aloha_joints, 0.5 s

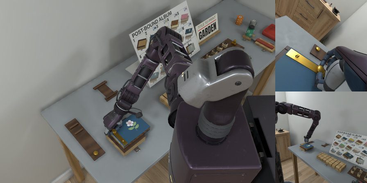R joints 15 82 -72 105 15 -4 45, 308 -331 859, 0 0 -100, 84 54 0, 7, tips 12 25 90, 16 52 91, 5 36 56, -8 34 51, -17 33 46. Torso joints 802. Base. Camera 214 313 1895, -1 -64 -77, -100 2 0
[0.263, 1.436, -1.265, 1.833, 0.266, -0.064, 0.788, 0.08, 0.012, 0.025, 0.090, 0.016, 0.052, 0.091, 0.005, 0.036, 0.056, -0.008, 0.034, 0.051, -0.017, 0.033, 0.046, 0.802, 0.000, 0.000, 0.000]

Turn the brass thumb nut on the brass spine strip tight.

[-0.305, 1.372, -0.660, 1.924, -0.020, -0.311, 1.209, 0.00, 0.017, 0.042, 0.081, 0.018, 0.036, 0.082, 0.005, 0.037, 0.054, -0.008, 0.035, 0.048, -0.017, 0.034, 0.043, 0.802, 0.000, 0.000, 0.000]
